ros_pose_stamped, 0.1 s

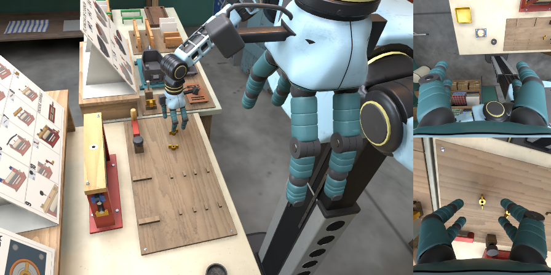R 288 -376 874, 0 0 -100, -25 97 0, 62, tips 19 -39 131, 19 39 131, -19 39 131, -19 -39 131. L 272 280 1418, 0 0 -100, 0 -100 0, 112, tips 19 66 131, 19 -66 131, -19 -66 131, -19 66 131. Base. Camera 418 487 1636, -21 -69 -69, -97 22 7
right_pose: {position: {x: 0.2883, y: -0.3755, z: 0.8738}, orientation: {x: 0.127, y: -0.992, z: -0.001, w: 0.000}}
right_gripper: {position: 0.0616}
right_thumb: {thumb_x: 0.0185, thumb_y: -0.0388, thumb_z: 0.1309}
right_index: {index_x: 0.0186, index_y: 0.0391, index_z: 0.1311}
right_middle: {middle_x: -0.0186, middle_y: 0.0389, middle_z: 0.1312}
right_ring: {ring_x: -0.0186, ring_y: -0.0390, ring_z: 0.1310}
left_pose: {position: {x: 0.2721, y: 0.2804, z: 1.4182}, orientation: {x: 1.000, y: 0.000, z: -0.001, w: 0.000}}
left_gripper: {position: 0.1117}
left_thumb: {thumb_x: 0.0186, thumb_y: 0.0661, thumb_z: 0.1310}
left_index: {index_x: 0.0186, index_y: -0.0661, index_z: 0.1310}
left_middle: {middle_x: -0.0186, middle_y: -0.0661, middle_z: 0.1310}
left_ring: {ring_x: -0.0186, ring_y: 0.0661, ring_z: 0.1310}
base: {forward: 0.0000, left: 0.0000, turn_left: 0.000}

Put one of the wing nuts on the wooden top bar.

right_pose: {position: {x: 0.2889, y: -0.3749, z: 0.8731}, orientation: {x: 0.126, y: -0.992, z: 0.000, w: 0.000}}
right_gripper: {position: 0.0552}
right_thumb: {thumb_x: 0.0185, thumb_y: -0.0328, thumb_z: 0.1309}
right_index: {index_x: 0.0186, index_y: 0.0331, index_z: 0.1311}
right_middle: {middle_x: -0.0186, middle_y: 0.0329, middle_z: 0.1312}
right_ring: {ring_x: -0.0186, ring_y: -0.0330, ring_z: 0.1310}
left_pose: {position: {x: 0.2719, y: 0.2802, z: 1.4182}, orientation: {x: 1.000, y: 0.000, z: -0.001, w: 0.000}}
base: {forward: -0.0001, left: 0.0000, turn_left: 0.000}
